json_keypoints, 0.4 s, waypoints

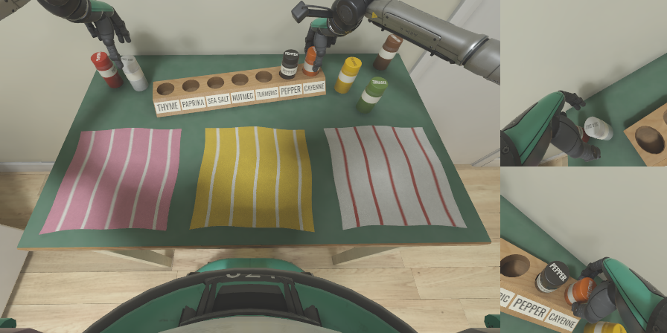R 671 -172 71, 0 0 -100, 100 9 0, 40, tips 15 16 124, 24 71 126, 7 71 125, -10 43 56, -22 42 51. L 644 320 118, 0 0 -100, -99 -14 0, 83, tips 15 2 124, 24 -96 126, 7 -96 125, -10 -40 66, -21 -39 59. Base. Head 0 55. Camera 121 0 481, 47 0 -88, 0 -100 0
{"right": {"points": [672.0, -171.5, 190.9, 641.7, -174.5, 71.1, 701.2, -169.3, 70.8], "thumb": [14.8, 16.5, 124.1], "index": [23.7, 71.1, 125.7], "middle": [6.6, 71.2, 125.3], "ring": [-10.0, 43.1, 56.0], "little": [-22.0, 41.9, 50.9]}, "left": {"points": [643.6, 320.9, 238.4, 592.7, 313.4, 118.3, 695.1, 327.5, 118.5], "thumb": [15.4, 2.3, 124.4], "index": [23.5, -96.0, 125.6], "middle": [6.8, -95.9, 124.9], "ring": [-10.0, -40.0, 65.8], "little": [-21.3, -38.9, 59.4]}, "base": [0.0, 0.0, 0.000], "head": [0.000, 0.961]}

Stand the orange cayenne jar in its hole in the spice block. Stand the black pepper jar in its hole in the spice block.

{"right": {"points": [671.5, -171.5, 190.9, 633.3, -174.6, 70.9, 709.5, -168.9, 70.9], "thumb": [14.8, 7.1, 124.1], "index": [23.7, 83.8, 125.6], "middle": [6.7, 83.9, 125.3], "ring": [-10.0, 42.6, 59.0], "little": [-22.0, 41.4, 52.9]}, "left": {"points": [644.2, 319.8, 202.2, 593.7, 313.0, 81.9, 695.8, 326.0, 82.4], "index": [23.5, -96.2, 125.5], "middle": [6.7, -96.1, 124.9], "ring": [-10.1, -39.9, 65.8], "little": [-20.7, -39.1, 58.7]}, "base": [0.5, 0.0, 0.000], "head": [0.000, 0.951]}
